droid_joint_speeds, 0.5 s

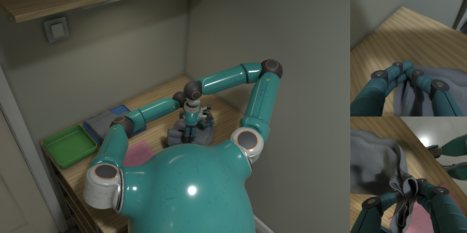R joints 130 75 -90 137 111 -76 -73, 332 -147 925, -8 2 -100, -93 36 8, 0, tips 0 -10 145, 12 4 147, -12 5 147. L joints 103 6 -66 62 -92 52 -140, 459 -316 844, -7 -68 -73, -87 40 -29, 0, tips 0 3 146, 12 -1 147, -12 -9 148. Torso joints 394. Base. Camera -436 239 1820, 68 -28 -67, -35 -94 4

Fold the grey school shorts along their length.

[0.00, 0.00, 0.00, 0.00, 0.00, 0.00, 0.00, 1.00, 0.000, 0.000, 0.000, 0.000, 0.000, 0.000, 0.000, 0.000, 0.000, -0.01, -0.02, 0.01, -0.04, 0.04, 0.02, -0.11, 1.00, 0.000, 0.000, 0.000, 0.000, 0.000, 0.000, 0.000, 0.000, 0.000, 0.000, 0.000, 0.000, 0.000]
